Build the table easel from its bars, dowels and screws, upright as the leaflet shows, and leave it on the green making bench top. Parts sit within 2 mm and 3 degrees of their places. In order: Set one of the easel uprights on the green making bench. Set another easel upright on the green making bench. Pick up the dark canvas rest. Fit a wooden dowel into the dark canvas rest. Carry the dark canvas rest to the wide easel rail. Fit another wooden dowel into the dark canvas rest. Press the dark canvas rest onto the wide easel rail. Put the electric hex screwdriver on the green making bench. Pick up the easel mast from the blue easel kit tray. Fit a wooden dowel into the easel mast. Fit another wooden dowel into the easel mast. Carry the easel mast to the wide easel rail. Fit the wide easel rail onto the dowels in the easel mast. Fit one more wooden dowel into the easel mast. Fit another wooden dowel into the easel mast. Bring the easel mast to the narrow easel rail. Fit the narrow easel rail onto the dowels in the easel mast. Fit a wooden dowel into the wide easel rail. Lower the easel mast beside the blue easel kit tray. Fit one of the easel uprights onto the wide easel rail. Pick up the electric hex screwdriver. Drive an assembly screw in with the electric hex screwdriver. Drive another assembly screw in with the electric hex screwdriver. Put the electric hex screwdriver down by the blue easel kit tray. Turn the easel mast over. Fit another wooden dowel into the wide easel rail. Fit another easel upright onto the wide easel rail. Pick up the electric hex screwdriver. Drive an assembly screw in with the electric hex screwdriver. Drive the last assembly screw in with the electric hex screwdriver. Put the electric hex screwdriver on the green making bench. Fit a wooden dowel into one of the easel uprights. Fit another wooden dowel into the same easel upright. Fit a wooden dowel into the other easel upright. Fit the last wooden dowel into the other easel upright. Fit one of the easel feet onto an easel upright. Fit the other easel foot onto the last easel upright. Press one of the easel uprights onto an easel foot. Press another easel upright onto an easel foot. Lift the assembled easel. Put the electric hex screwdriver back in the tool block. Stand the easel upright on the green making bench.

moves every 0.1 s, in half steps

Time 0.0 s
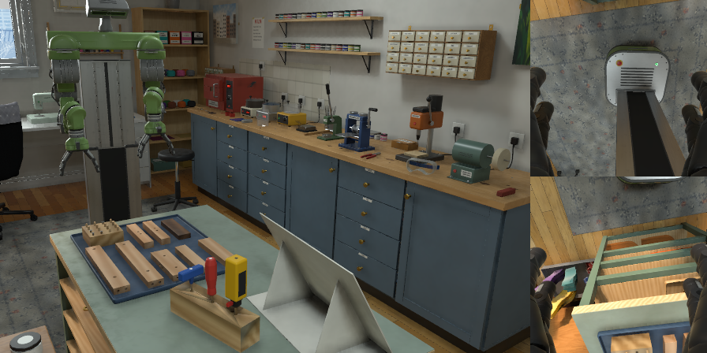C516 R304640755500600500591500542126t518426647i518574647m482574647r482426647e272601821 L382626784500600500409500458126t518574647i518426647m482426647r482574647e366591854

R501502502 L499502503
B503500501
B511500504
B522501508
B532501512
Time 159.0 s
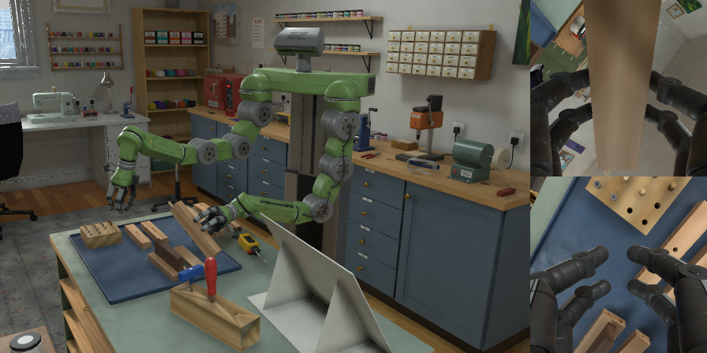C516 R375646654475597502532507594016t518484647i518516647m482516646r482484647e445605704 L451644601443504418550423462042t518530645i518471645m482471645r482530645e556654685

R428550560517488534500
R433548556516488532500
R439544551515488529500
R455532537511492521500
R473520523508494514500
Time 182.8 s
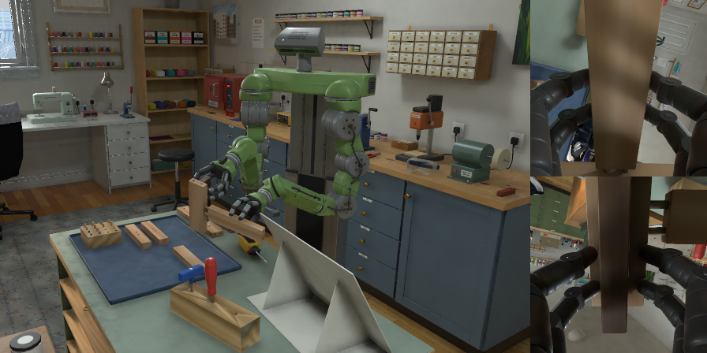C516 R454621632449541424586523454037t519474647i518527647m482526646r482474647e494645738 L482642613448523417506405470042t518529645i518471645m482471645r482529645e580654696

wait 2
R506496508
R511492515
R518486527
R522478536501500502500t500503500i500497500m500497500r500503500
R524472544506496504500t500505500i500495500m500495500r500505500
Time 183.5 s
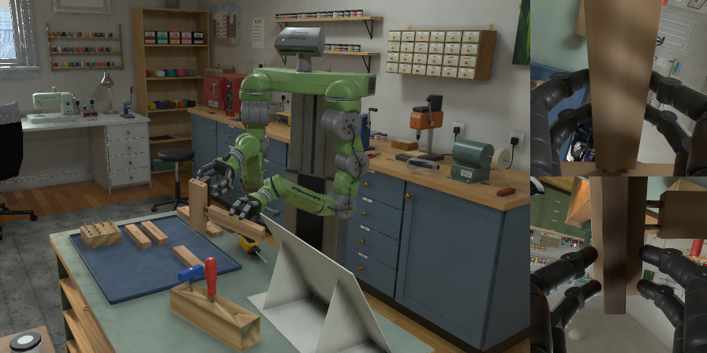C516 R457618637449541424586523454036t519475647i518526647m482526647r482475647e494645741 L482642613448523417506405470042t518529645i518471645m482471645r482529645e580654696

R516470547513490510500t500505500i500495500r500505500 L501494502501500502500
R501466548524478520500t500505500i500495500m500495500r500505500 L489488500496502495500
R487464545536466528500t500505500i500495500m500495500r500505500 L476478500489506490500
R476460541542454536500t500505500i500495500m500495500r500505500 L450462496479510477500
R471458539543446542500t500505500i500495500m500495500r500505500 L430446494469514463500
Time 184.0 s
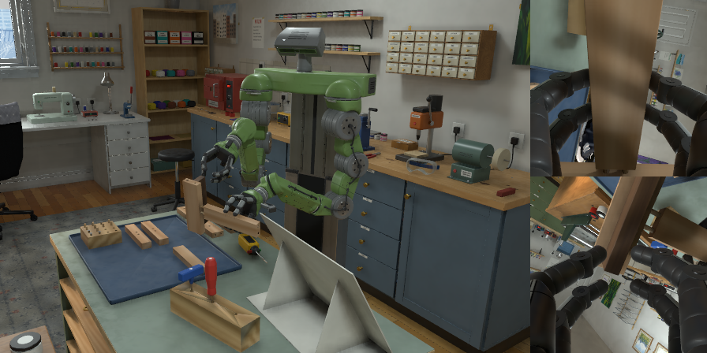C516 R457610648458550424586549485020t519483647i518518647m482518647r482482647e493639742 L477638612447521418495402479042t518529645i518471645m482471645r482529645e575654693

R469458533539442544500t500505500i500495500m500495500r500505500 L414438494461518456500
R469456529533438545500t500505500i500495500m500495500r500505500 L406440495458520453500
R468456523527436547500t500505500i500495500m500495500r500505500 L403446497454520450500
R469456518519436548500t500505500i500495500m500495500r500505500e455468472 L399454498452518449500
R468458512512438547500t500505500i500495500m500495500r500505500e447478469 L393466501448518446500e454486485
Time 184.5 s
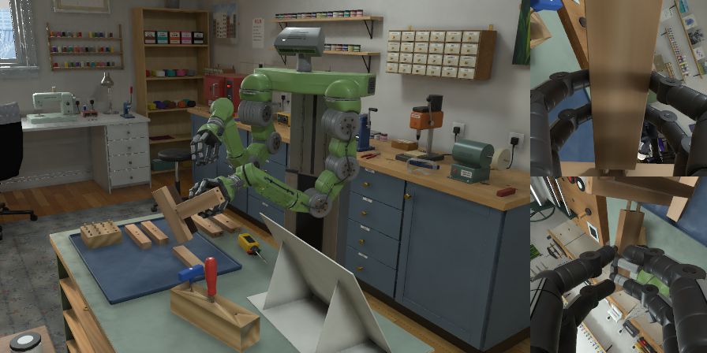C516 R449599655479558422550575543005t519491647i518511647m482511647r482489647e485628737 L451624610442513420450416522042t518529645i518471645m482471645r482529645e553648685

R468462507506444543500t500505500i500495500m500495500r500505500e445482469 L391478504448518446500
R476474504504460533500i500495500m500495500r500505500e455490478 L389496507448514446500
R485484505501474522500t500505497i500491496m500492496r500508496 L391506511446514447500
R495490502500488511500t500521487i500469481m500470481r500530481 L395518513445514450500
Rt500517491i500475486m500476486r500524486 L403524514449512454500
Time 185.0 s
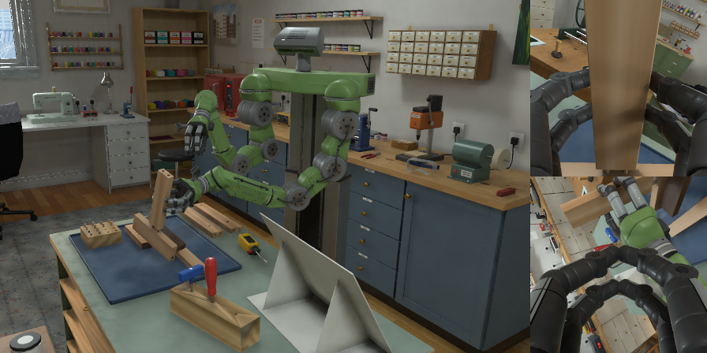C516 R442593656491557418513582556000t519496646i518506646m482505646r482495646e476624733 L421623611436504423425471560042t518530645i518471645m482471645r482529645e533640681

Rt500509496i500487494m500487494r500513494 L428538514463508466500
Rt500502500i500496499m500497499r500504499 L455544511474506476500
Rt500502499r500503499 L479548507
Ri500496498m500497498 L496544502497504497500
Rt500502498 L504534500500502500500
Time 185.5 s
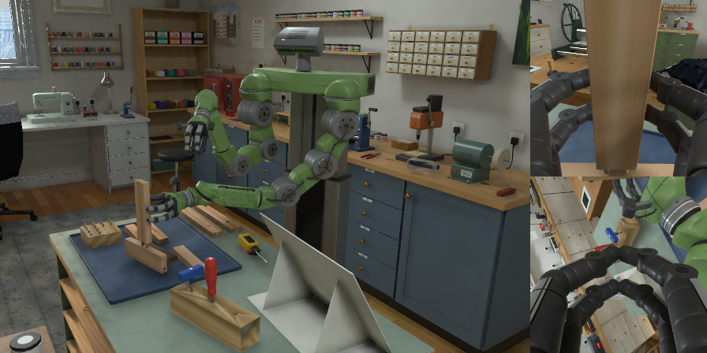C516 R443593656491557418513582556000t519494646i518507647m482507646r482494647e476624733 L409635613434501425425499566042t518530645i518471644m482471644r482530645e525637680

R504498500501498502500i500496498r500504498 L504522500
R497490493503494507500 L503512501
R487482480507490516500 L503508501
R470468456515480530500e463450451 Le497500499
R457458438521468543500e449430428 Le499502498
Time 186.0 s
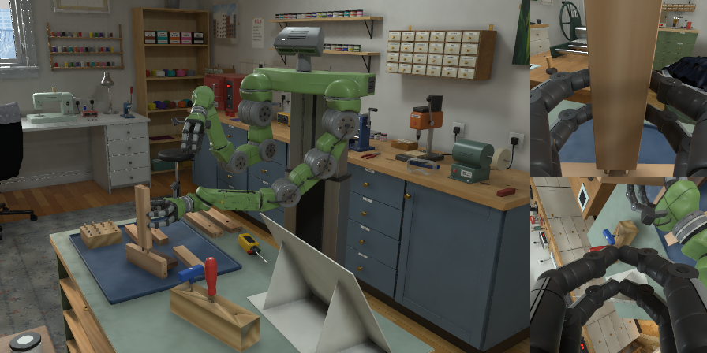C516 R439590651490561421498579561000t519494646i518507647m482507646r482494646e472618727 L409638613433500425425499567042t518530645i518472644m482471644r482530645e525638680

R447456423527458552500r500503498e448414422 Li500560454r500439455e499504498
R441462415529452557500
R438476414530448559500
R438494414531446556500
R439514415532444554500i500497498
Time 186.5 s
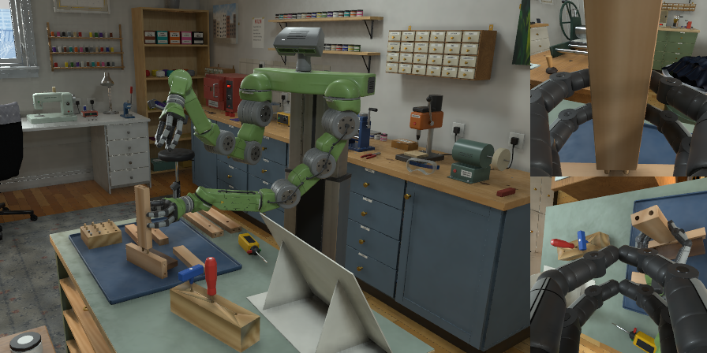C516 R423583629490576436437544564000t519494646i518507647m482507646r482494646e461594708 L409638613433501425425499567042t518530645i518471644m482471644r482530645e525639680

R440530417531444550500
R444542422527448543500m500497499
R452546431522452536500
R468538451517464528500
R480524469510478518500
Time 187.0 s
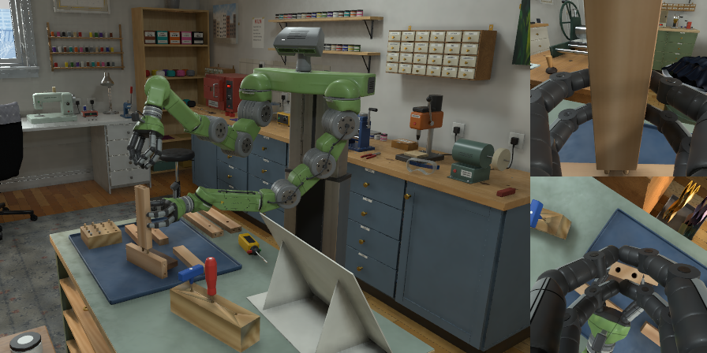C516 R409594611487587452406504533000t519494646i518507646m482507646r482494646e455580695 L409639613433501425425499567042t518530645i518471644m482471644r482530645e525639680

R492510486502490510500
hold
hold
hold
R503498501500500500500
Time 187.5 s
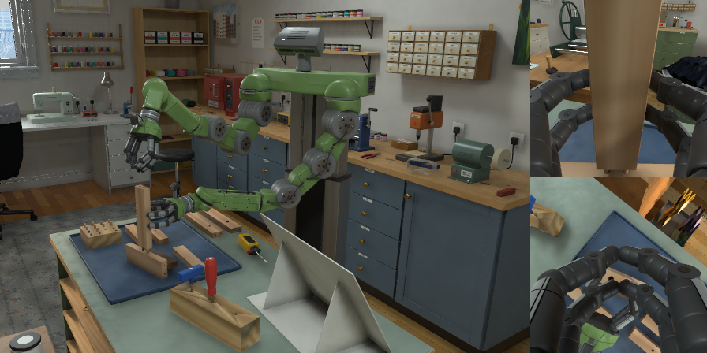C516 R407595609485586452404500528000t519494646i518507646m482507646r482494646e455580694 L409639613433501425425499567042t518530645i518471644m482471644r482530645e525639680

R503500501
R503504501 L503502501
R503512501 L503504501
R503524501 L504510500
R502536499 L504518500
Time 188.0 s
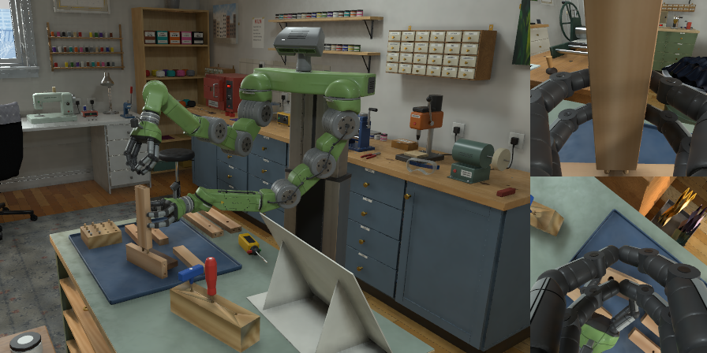C516 R407598609486587452404500528000t519494646i518507646m482507646r482494646e455582694 L409639613433500425425499567042t518530645i518471644m482471644r482530645e525639680

R502542499 L503526501
R502542499 L503536501
R502538499 L504542500
R499532498 L504548498t500453472i500560456m500560456r500439454
R499530498 L504552498
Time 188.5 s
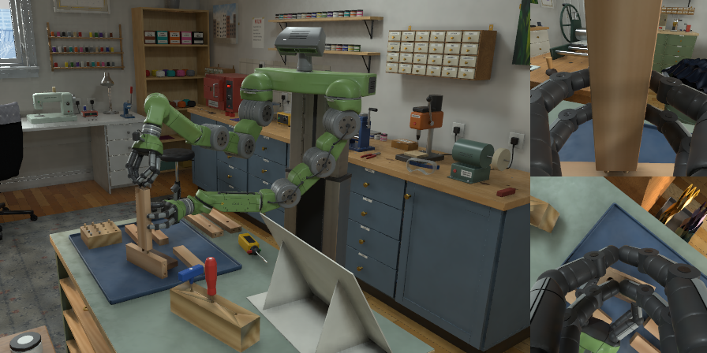C516 R408608609485586452404500528000t519494646i518507646m482507646r482494646e456589695 L409640613433498425425499567042t518530645i518471645m482471644r482529645e524638680

R497528497 L504556500
R498532496 L504554500
R497538497 L504554498
R496544495
R496548495
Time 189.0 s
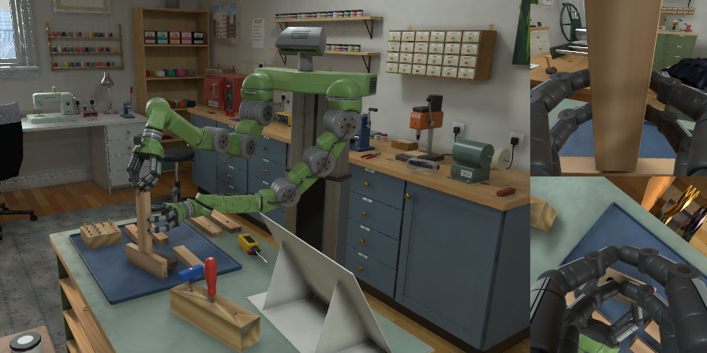C516 R408611610484586451404499528000t519494646i518507646m482507645r482493645e456592696 L409643613433498425425499567042t518530645i518471645m482471644r482529645e524638680

R495550493
R495550493
Rm500496500r500504500
hold
hold
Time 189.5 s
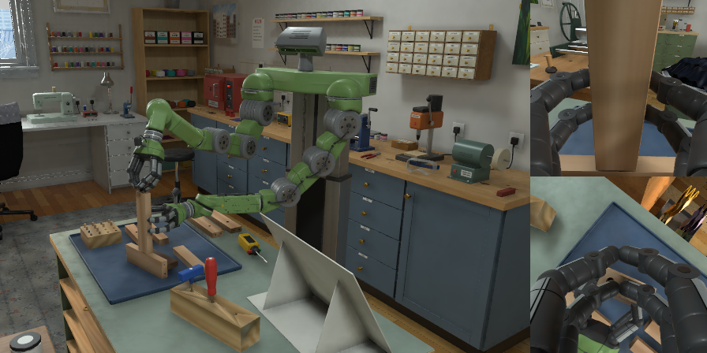C516 R408611610484586451404499528000t519494646i518507646m482507645r482493644e456593696 L409643614433498425425499567042t518530645i518471645m482471644r482529645e524638680

R495554493 L501544497
R495558493 L501548497
hold
R492556492
hold
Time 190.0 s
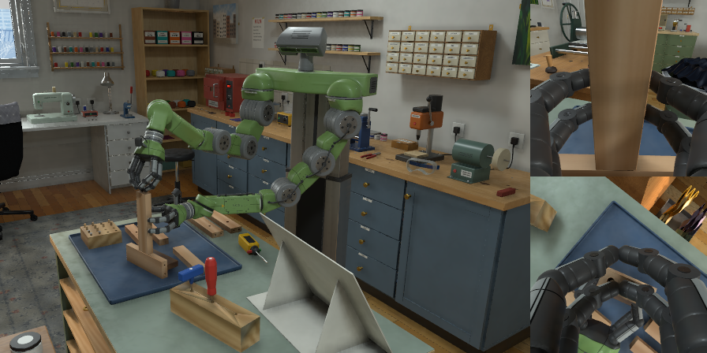C516 R408612610484586451404498528000t519494646i518507646m482506644r482494644e456594696 L409644614433498425425499567042t518530645i518471645m482471644r482529645e524638680

Rm500498501
L502546495
R492558492r500502501 L502548495
R492560492 L500552496
R492562492m500499501
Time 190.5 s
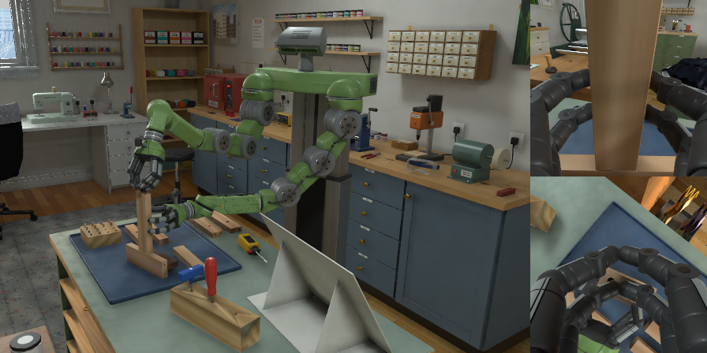C516 R408612610484585451404498528000t519494646i518507646m482506644r482494644e456594696 L409644614433497425425499567042t518530645i518471645m482471644r482529645e523638680

L500552496507500495500
Rr500501501
Rm500499501
R490558491 L500550496
R492540492m500500501 L500540496
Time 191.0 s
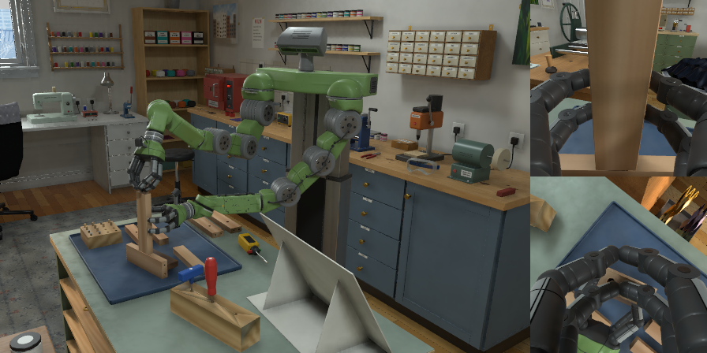C516 R408612610484586451404498528000t519494646i518507646m482506643r482494643e456594696 L409644614433498425425499567042t518530645i518471645m482471644r482529645e523638680

R492518492r500500501 L500526496
R492496492 L500512496
R493476494r500500501 L503500497
R499472498 L504498500
R506478504
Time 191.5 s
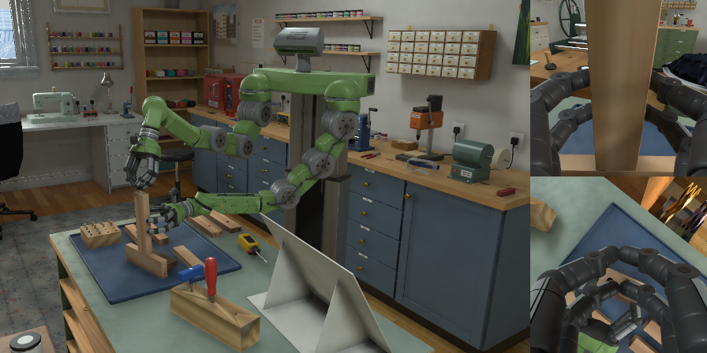C516 R406609608486587452404500529000t519494646i518507646m482507645r482493645e455590695 L408643613433501425425499567042t518530645i518471644m482471644r482529645e525639680

Rt500499501i500500501m500504502r500496502
Rr500497502
Rm500502501r500498501
Ri500499500m500499501r500501501
R504502500t500501500i500498500m500498500r500502500
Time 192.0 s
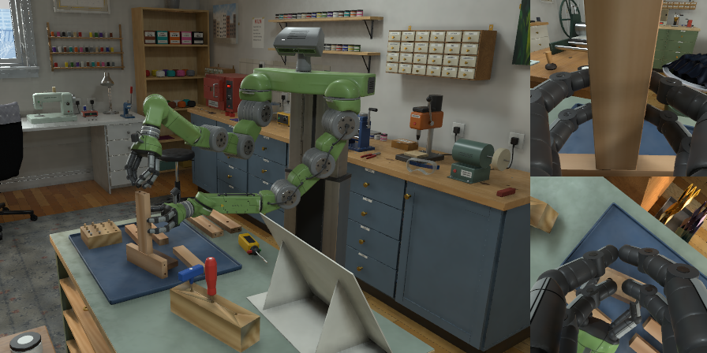C516 R407608609486587452404500528000t519493647i518508647m482510646r482490647e456590695 L409643613433501425425499567042t518530645i518471644m482471644r482529645e525639680

R504502500t500502500m500497500r500503500
R504502498t500500499i500499499r500501499
Rt500516490i500475485m500477487r500523486
Rt500533476i500455461m500457464r500543464
Rt500538467i500450447m500452450r500548450
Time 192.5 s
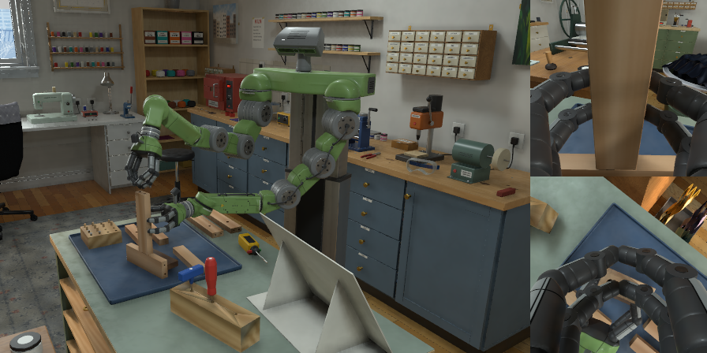C516 R407609608486587452404500528000t519495645i518505645m482505645r482495644e456590695 L409643613433501425425499567042t518530645i518471644m482471644r482529645e525639680

Rt499532474i500455458m500458461r500542461
Rt499526481i500461468m500464471r500536471
Rt499519487i500468477m500471479r500528480
Rt500513491i500476484m500480486r500520487
Rt500507495i500485491m500488492r500511493
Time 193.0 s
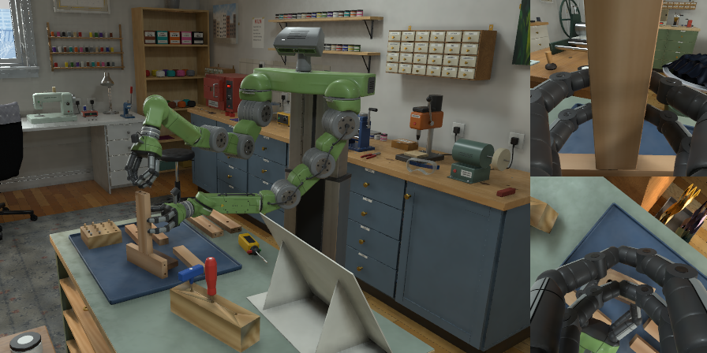C516 R407609608486587452404500528000t518495644i518505645m482505644r482496644e456590695 L409643613433501425425499567042t518530645i518471644m482471644r482529645e525639680

Rt500501499i500496498m500498499r500502499
Rt500497500i500502500m500503501r500496501
Ri500501501m500503501
hold
Rt500512494i500483490m500483491r500517491
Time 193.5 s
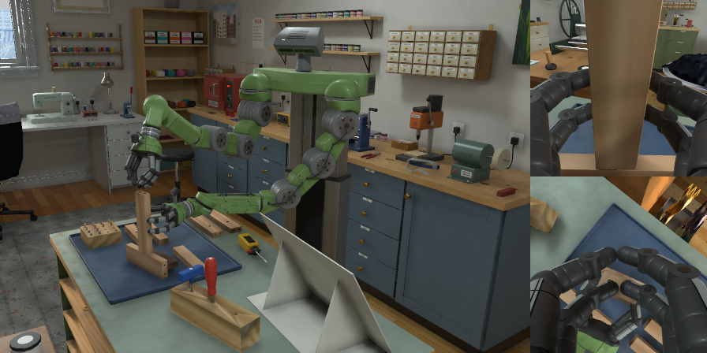C516 R407609608486587452404500528000t518491644i518506646m482509645r482492644e456590695 L409643613433501425425499567042t518530645i518471644m482471644r482529645e525639680

Rt500529480i500461467m500461469r500539469
Rt500538467i500453445m500453449r500547449
Rt500531474i500458457m500458460r500541460
Rt500525480i500464467m500464470r500535470
Rt500519487i500470476m500471478r500528479
Rt500512491i500477483m500478485r500521486
Rt500507496i500485491m500487492r500512493
Rt500501500i500494498m500496498r500503498
Rt500496503i500503503m500505503r500494503
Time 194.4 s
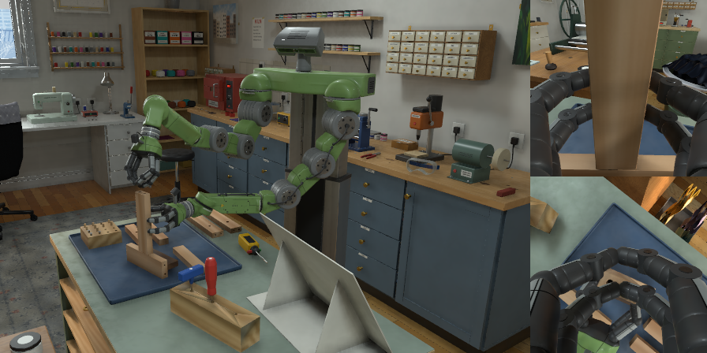C516 R407609608486587452404500528000t518494642i518505643m482506642r482495642e456590695 L409643613433501425425499567042t518530645i518471644m482471644r482529645e525639680

Ri500503503
R503492501t500495502i500505503m500506503r500494503
R503482503t500492502i500509502m500508502r500492502
R497474512502506499500t500490502i500512502m500510502r500490502
R487472525503516497500
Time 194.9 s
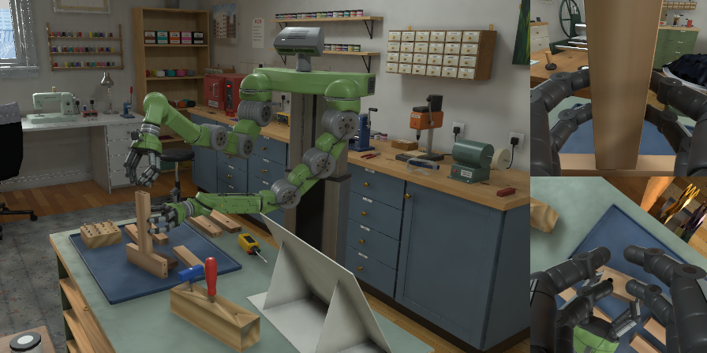C516 R407606609485587453405500530015t518484645i518514647m482516646r482485646e455588695 L409643613433501425425499567042t518530645i518471644m482471644r482529645e525639680

R471484548507530495500t500497501i500505500m500504501r500496501
R455504568508542494500i500501499m500501500
R446520581510550493500t500501500i500499499m500499500r500501500
R445532588510554493500t500502500m500498500
R445540588508556494500i500499500r500502500 L502492499
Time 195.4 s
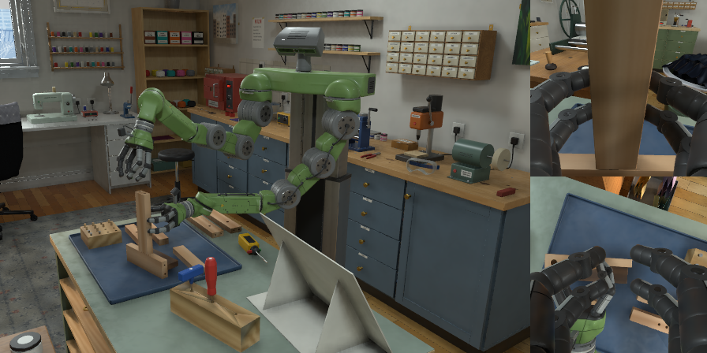C516 R394608627475591466423502563021t518482646i518518647m482519647r482481646e453589700 L409643613433501425425499567042t518530645i518471644m482471644r482529645e525639680

R446548585507556497500i500499500m500498500 L503486501
R446554581506554499500i500499500 L503468501497500499500
R449560579505552502500t500501500i500499500r500501500 L499450503491498495500
R451564578504548505500i500499500 L493442510478492485500
R454568575502546505500i500499500m500499500 L485442515464488477500
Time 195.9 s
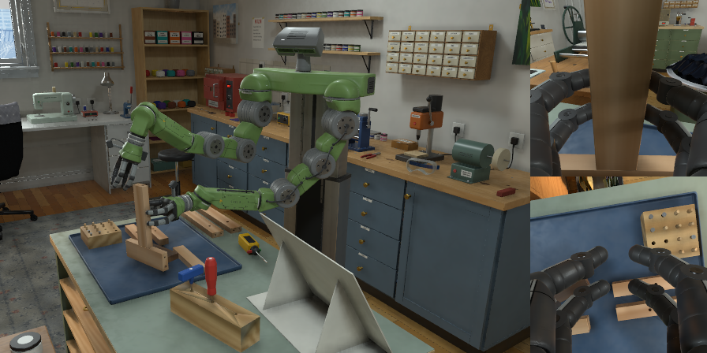C516 R379623649463592485461499592018t518483646i518517647m482517647r482483646e451600708 L408636614435499424424508564042t518530645i518471644m482471644r482529645e524637681

R455574572502546505500i500499500 L479444518451484469500
R456578569501544508500 L476450519448482466500
R459580566500542509500 L481462517459486470500
R461582565500540509500 L490472511474490481500
R463578560500538509500 L500486504487494490500
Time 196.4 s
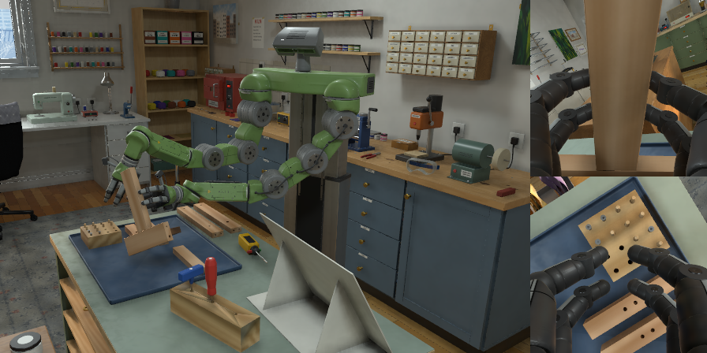C516 R366644668455589501500498600017t518484646i518516647m482516647r482483646e450613714 L402625618444485419424549544042t518530645i518471644m482471644r482530645e514629683

R466572556499536512500
R475556544500526509500
R484536529499516507500
R493516514500508504500 L503494501497500499500
hold
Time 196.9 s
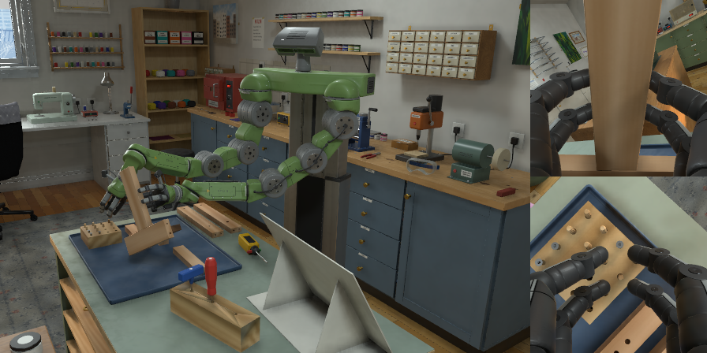C516 R359658678451587511521500598017t518484646i518516647m482516647r482483646e450620717 L402624618444484419425551542042t518530645i518471644m482471644r482530645e514629683

hold
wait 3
L504496500
R505494502 L506494499
hold
hold
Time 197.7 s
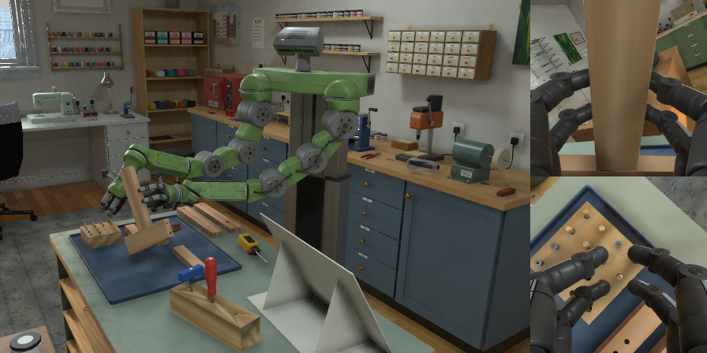C516 R359657678451586511521500598017t518484646i518516647m482516647r482483646e450620717 L402624617444484419425551542042t518530645i518471644m482471644r482530645e514629683

L505496502
hold
R503498501
R501504502
R497510503
R493520505
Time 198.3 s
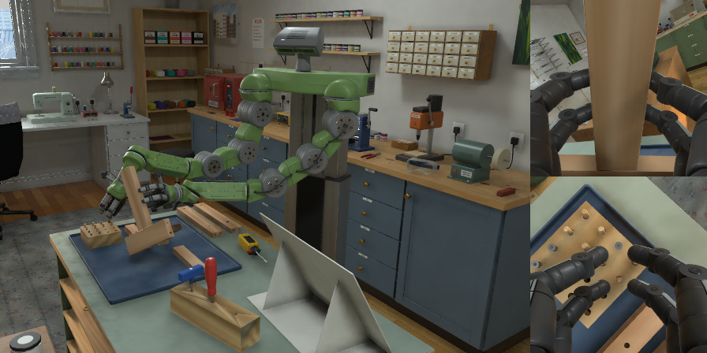C516 R358659678451586511521500598017t518484646i518516647m482516647r482483646e450621717 L402624618444484419425551542042t518530645i518471644m482471644r482530645e514629683

R493526505
R497528503
R501522502498500501500
R503516503
R503508503
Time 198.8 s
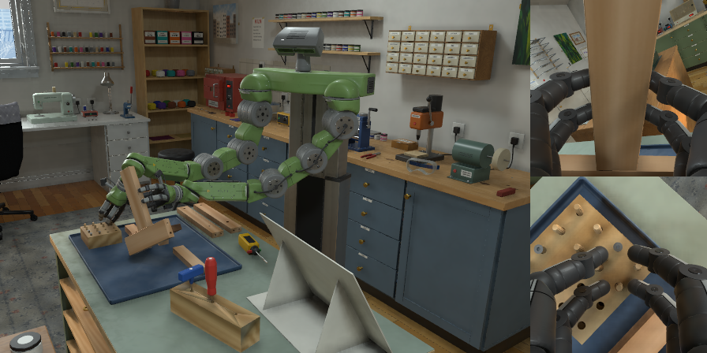C516 R357666678451587511521500598017t518484646i518516647m482516647r482483646e449623717 L402624618444484419425551542042t518530645i518471644m482471644r482530645e514629683

hold
Rr500501500
Rt500503500i500496500m500496500r500503500
Ri500495500m500495500r500504500
Rt500504500i500495500m500495500r500504500
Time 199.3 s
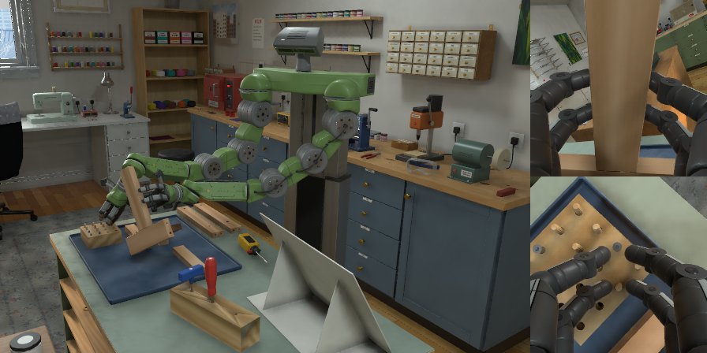C516 R357666679451587511521500598011t518486646i518513647m482513647r482486646e449623718 L403624618444484419425551542042t518530645i518471644m482471644r482530645e514629683

Rt500504501i500494500m500495500r500504500
Rt500504501i500495500m500495500r500504500
Rt500504500i500494500m500495500r500504500
Rt500506500i500495500m500499500r500501500
Rt500502499i500498499m500498499r500502499
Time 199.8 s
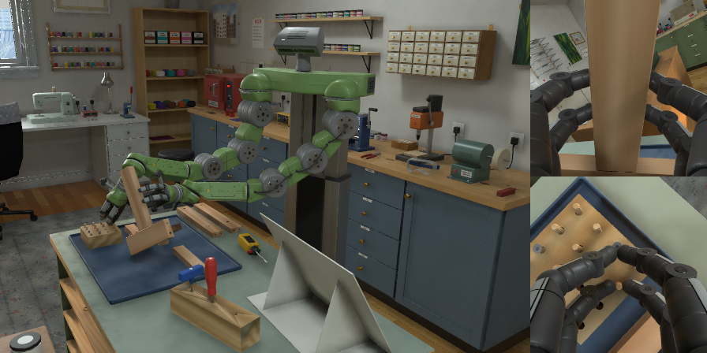C516 R357666679451587511521500598000t518493647i518506647m482510647r482489647e449623718 L403624618444484419425551542042t518530645i518471644m482471644r482530645e514629683

Rt500503498i500495497m500492497r500507497
Rt500502498m500493497r500506498
Rt500503498i500494497m500492497r500507497
Rt500502499i500496498m500494498r500505498
hold
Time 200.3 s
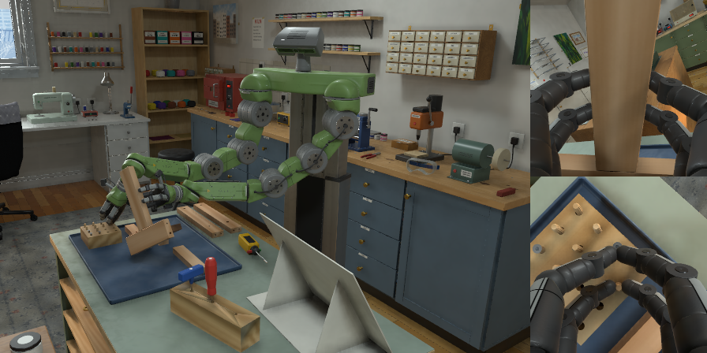C516 R357666679451587511521500598000t518492646i518505646m482510647r482490646e449623718 L403624618444484419425551542042t518530645i518471644m482471644r482530645e514629683

hold
hold
R503494501
R503488501
R503472501
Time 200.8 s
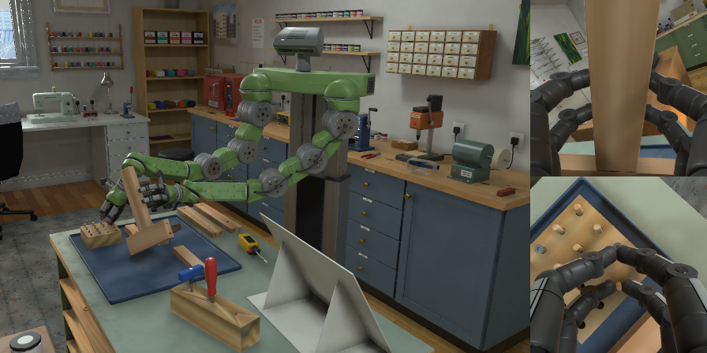C516 R357665678451587511521500598000t518492646i518505646m482510647r482490646e449623717 L402624618444484419425551542042t518530645i518471644m482471644r482530645e514629683

R504456500
R505442498
R508430494497500499500
R514416483494498496500
R523408472490498493500
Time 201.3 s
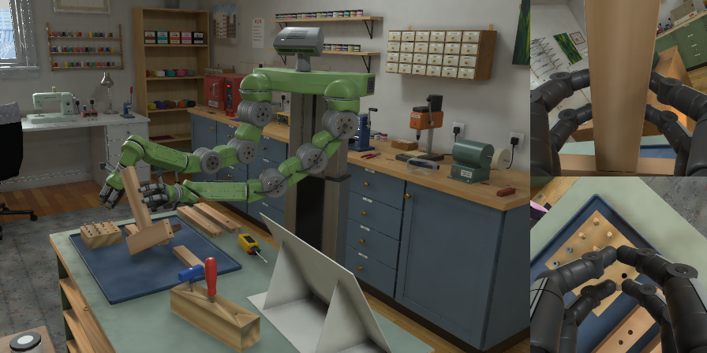C516 R359648676452588507520503598000t518492646i518505646m482510647r482490646e448617716 L402624618444484419425551542042t518530645i518471644m482471644r482530645e514629683

R531402460490496491500
R535400456487494490500
R536398453487494490500
R537400451486494489500
R540402447484494488500
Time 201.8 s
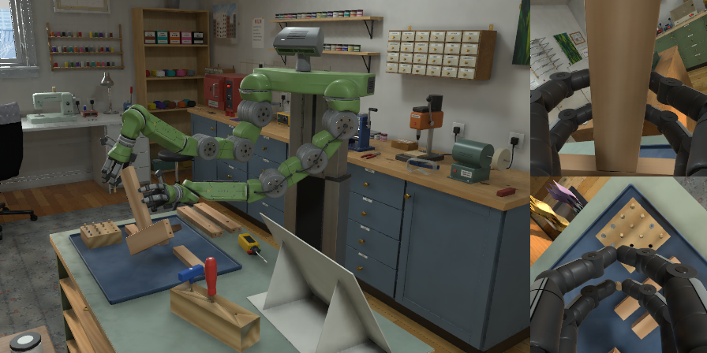C516 R367622663460592494516513598000t518492646i518505646m482510647r482490646e446602711 L403624618444484419425551542042t518530645i518471644m482471644r482530645e514629683

R541406445482494488500
R544410441482494488500
R547414438481492486500
R552422434480492485500
R553430431478492485500
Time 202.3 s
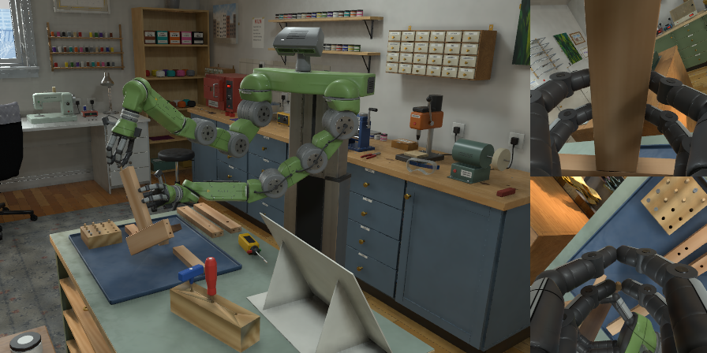C516 R379600645473593476513528595000t518492646i518505646m482510647r482490646e444585705 L402624618444484419425551542042t518530645i518471644m482471644r482530645e514629683

R554440428478492485500
R551452432478492485500
R539466450482494488500
R528480468488496492500i500497498
R516490486
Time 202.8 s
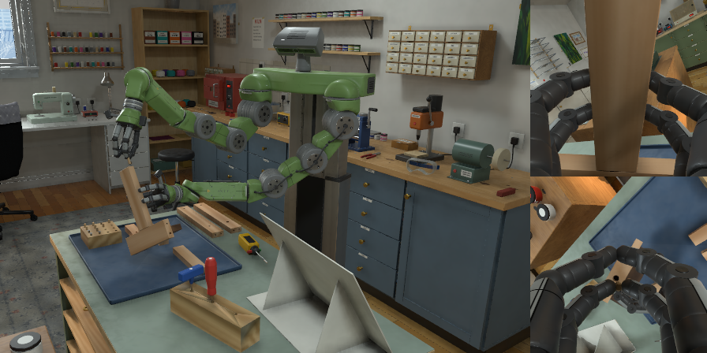C516 R389591631484591462511540591000t518492646i518505646m482510647r482490646e444578700 L402624618444484419425551542042t518530645i518471644m482471644r482530645e514629683

Ri500497499
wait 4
R503498503
hold
hold
hold
R503504497503498501500
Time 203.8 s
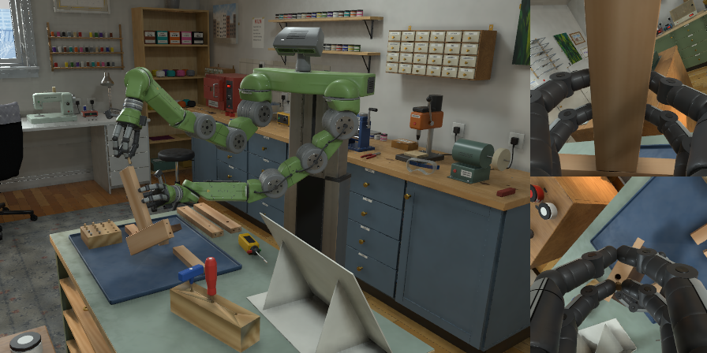C516 R389591631484591462511540591000t518492646i518506646m482510647r482490646e444578700 L402624618444484419425551542042t518530645i518471644m482471644r482530645e514629683

R501508493506496499500
R501506493
R504502498503500501500
hold
Lt501453474i499560456m499560456r499439455
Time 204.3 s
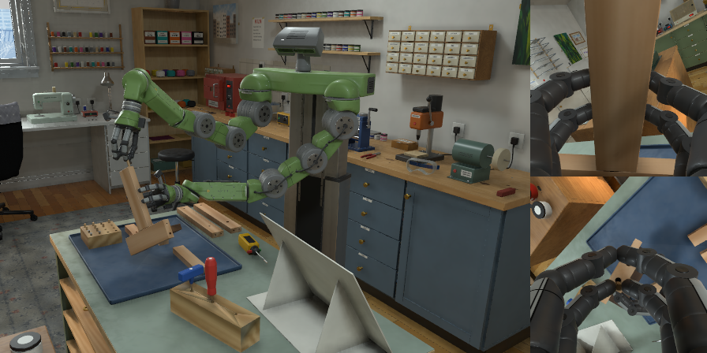C516 R389593630484592465510537592000t518492646i518506646m482510647r482490646e444577698 L402624617444484419425551542042t518530645i518471644m482471644r482530645e514629683

Li499560456m499560456r499439455
R503498501 Li499560456m499560456r499439455
R502500499 Li499560456m499560456r499439455
R502500499503500501500 Li499560456m499560456r499439455
R502500499 Li499560456m499560456r499439455
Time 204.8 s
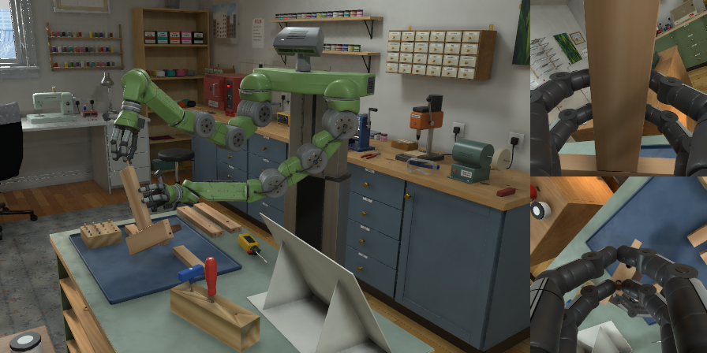C516 R388593629484593466510536593000t518492646i518506646m482510647r482490646e444577698 L402624618444484419425551542042t519530645i518471644m482471644r482530645e514629683

R505504498 Li499560456m499560456r499439455
R508508499 Li499560456m499560456r499439455
R508506499 Li499560456m499560456r499439455
R508504499 Li499560455m499560456r499439455
hold
